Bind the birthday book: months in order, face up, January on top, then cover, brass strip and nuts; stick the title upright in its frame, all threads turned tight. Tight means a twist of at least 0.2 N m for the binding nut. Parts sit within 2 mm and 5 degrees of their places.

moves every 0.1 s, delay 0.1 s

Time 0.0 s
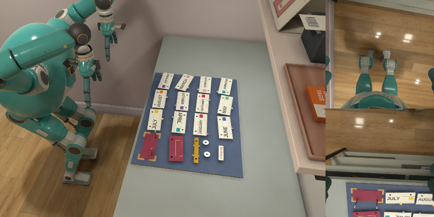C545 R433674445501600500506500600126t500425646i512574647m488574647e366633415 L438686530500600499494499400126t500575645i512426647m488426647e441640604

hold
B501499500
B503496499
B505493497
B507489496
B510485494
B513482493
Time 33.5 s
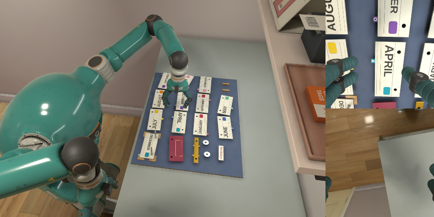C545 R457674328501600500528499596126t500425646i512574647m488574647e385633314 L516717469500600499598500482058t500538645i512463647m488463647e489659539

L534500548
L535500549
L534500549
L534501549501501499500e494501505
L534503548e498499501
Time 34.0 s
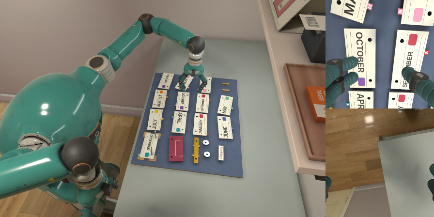C545 R457674328501600500528500596126t500425646i512574647m488574647e385633314 L535717495500600500598500482058t500538645i512463647m488463647e481662547

L534507547
L530516542
L525523536
L515523521
L506518508
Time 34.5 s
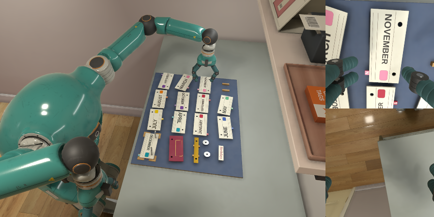C545 R457674328501600500528500596126t500425646i512574647m488574647e385633315 L551722518500600500598500482058t500538645i512463647m488463647e483664546

L501510501
L500503500
hold
hold
L500504499t500496500i500504500m500504500
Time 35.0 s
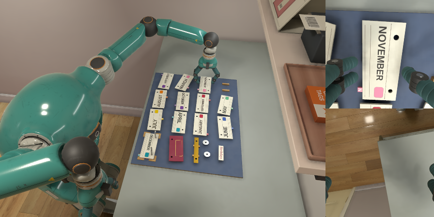C545 R457674328501600500528500596126t500425646i512574647m488574647e385633315 L554728522501600501598500481058t500538645i512463647m488463647e483665546

L500508499t500495500i500505500m500505500
L500507499t500495500i500505500m500505500
L500504500t500495500i500505500m500505500
L500502500t500495500i500505500m500505500
Lt500495500i500505500m500505500
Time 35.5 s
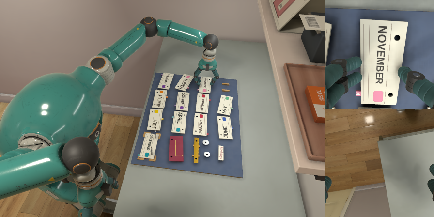C545 R457674328501600500529500596126t500425646i512574647m488574647e385633315 L554731521501600501598499481048t500533645i512468647m488468647e484665546

Lt500495500i500505500m500505500
Lt500495500i500505500m500505500
Lt500495500i500505500m500505500
Lt500500499i500502500m500505500
Lt500495499i500504499m500504499
L500500500t500490497i500508498m500507498
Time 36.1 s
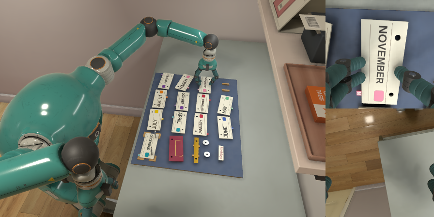C545 R457674328501600500529500596126t500425646i512574647m488574647e385633315 L554730521501600501598499481038t500529646i512473647m488473647e484665546

L500493499t500485496i500511497m500511497
L498484497
L490472487
L482466474
L473472462
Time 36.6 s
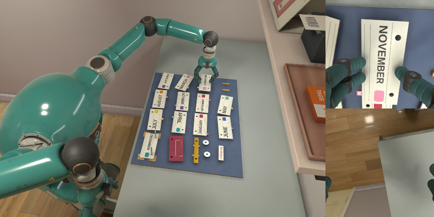C545 R457674328501600500528500596126t500425646i512574647m488574647e385633315 L552724519501600501598499481038t500529646i512474647m488474647e483664546

L468484454
L465493450
L464498448e502495497
L464500449e506493493
L464500448
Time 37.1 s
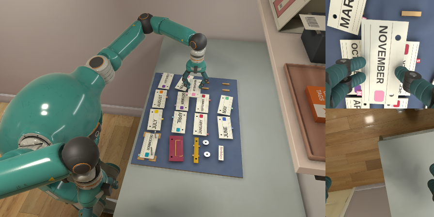C545 R457674328501600500529500596126t500425646i512574647m488574647e385633315 L535715494501600501598499481038t500529646i512474647m488474647e481661547

L464500448499499501500
L465500449
L465500449
L464500448e523491470
L465500449e524490465
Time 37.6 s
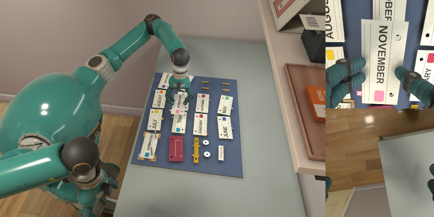C545 R457674328501600500529500596126t500425646i512574647m488574647e385633315 L514715467501600500598499482038t500529646i512474647m488474647e490658537

L465500449e524489460
L464500449
L464501449
L466501451499499500500
L469503455
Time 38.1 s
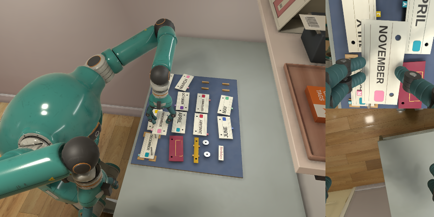C545 R457674328501600500529500596126t500425646i512574647m488574647e385633315 L494715439500600500598500482038t500529646i512474647m488474647e502653513

L478505468e507494462
L487506482
L495504492
L499502498500500501500
hold
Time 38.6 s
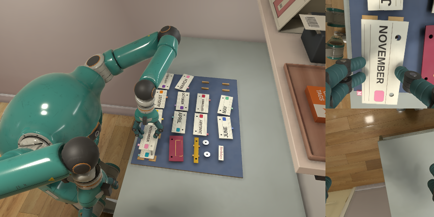C545 R457674328501600500529500596126t500425646i512574647m488574647e385633315 L483718424500600499599500483038t500529646i512474647m488474647e506650495

hold
L500501501
L500503501
L500504500
L500504500
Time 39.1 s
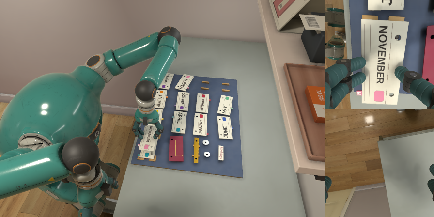C545 R457674328501600500529500596126t500425646i512574647m488574647e385633314 L483719425500600500599500483038t500529646i512474647m488474647e506651495

L500505500
L500505500
L500503500
L500501500
hold
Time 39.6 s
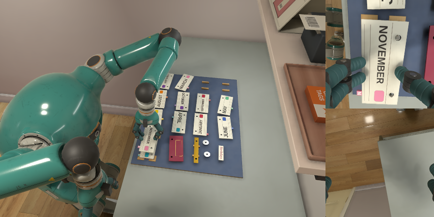C545 R457674328501600500528500596126t500425646i512574647m488574647e385633314 L483721425500600500599500483038t500529646i512474647m488474647e507652495

hold
L500506500
L500512501500500501500
L500514501
L500513500
L500513500
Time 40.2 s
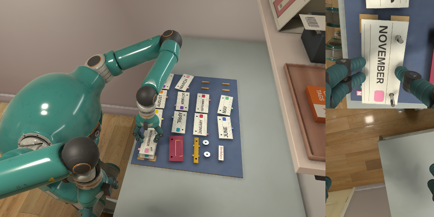C545 R457674328501600500529500596126t500425646i512574647m488574647e385633314 L483725425499600500599501483038t500529646i512474647m488474647e508654495

L500513500
L500510500
L500507500
hold
hold
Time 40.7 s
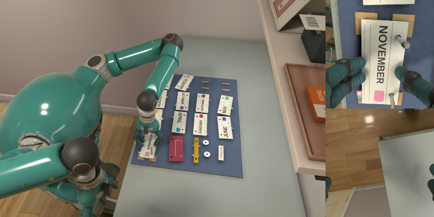C545 R457674328501600500529500596126t500425646i512574647m488574647e385633314 L483731425499600500599501483038t500529646i512474647m488474647e509658494

hold
Lt500487496i500509497m500509497
L500498500t500496499i500501499m500501499
L500492500t500506500i500493500m500493500
L501484501t500509500i500490500m500490500
L505473508t500510500i500490500m500490500e492484513
L510467518i500494500
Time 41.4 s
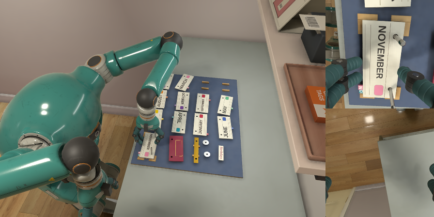C545 R457674328501600500529500596126t500425646i512574647m488574647e385633314 L483726425499600500599501483050t500534646i512467647m488467647e508656495

L518475532
L525487544t500501500m500499500
L528495550501499500500
L528499550
L528500549
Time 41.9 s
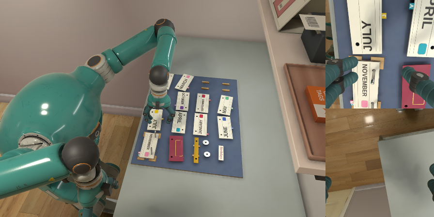C545 R457674328501600500529500596126t500425646i512574647m488574647e385633314 L496717446499600500599501484058t500538645i512463647m488463647e501654518

L529500550e472507544
L529500550500499499500e470505539
L528501550
L528504549
L527509548
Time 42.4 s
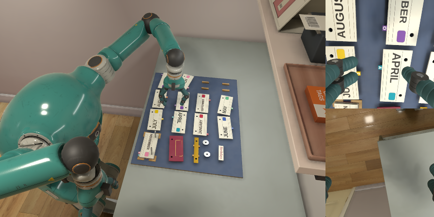C545 R457674328501600500528499596126t500425646i512574647m488574647e385633314 L512717473500600499599500485058t500538645i512463647m488463647e486658541

L525517543
L520523535
L512522520
L505517508500499499500
L501509502
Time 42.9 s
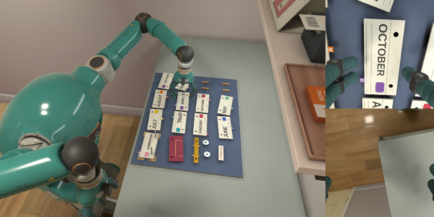C545 R457674328501600500529500596126t500425646i512574647m488574647e385633314 L523727490500600500599500485058t500538645i512463647m488463647e477662550

hold
hold
L500504499t500496500i500504500m500504500
L500508499t500495500i500505500m500505500
L500507499t500495500i500505500m500505500
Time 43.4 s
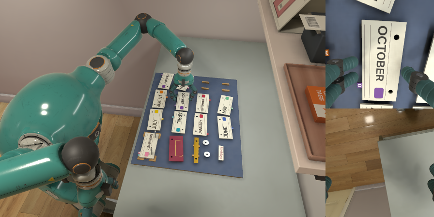C545 R457674328501600500528500596126t500425646i512574647m488574647e385633314 L523729491500600500599499486055t500537645i512465647m488464647e477663550

L500503499t500495500i500505500m500505500
Lt500495500i500505500m500505500
Lt500495500i500505500m500505500
Lt500495500i500505500m500505500
Lt500495500i500506500m500505500
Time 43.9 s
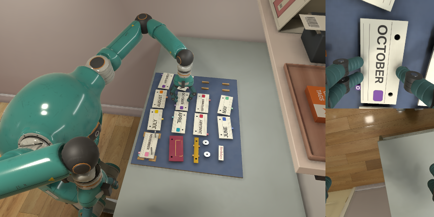C545 R457674328501600500529500596126t500425646i512574647m488574647e385633314 L523731490500600500599499486043t500530646i512471647m488470647e478663550

Lt500495500i500506500m500505500
Lt500500499i500506500m500502500
Lt500495499i500504499m500504499
L500500500t500489497i500508498m500507498
L500494500t500484496i500511497m500511497
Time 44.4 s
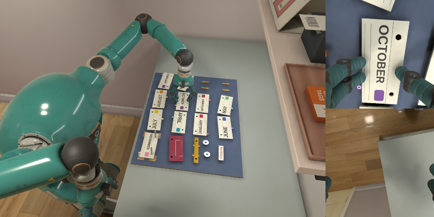C545 R457674328501600500529500596126t500425646i512574647m488574647e385633314 L522730490500600500599500486038t500529646i512474647m488474647e478663550

L499484497
L493472486
L485466473
L477473461e516490484
L473484452500501500500e522488477
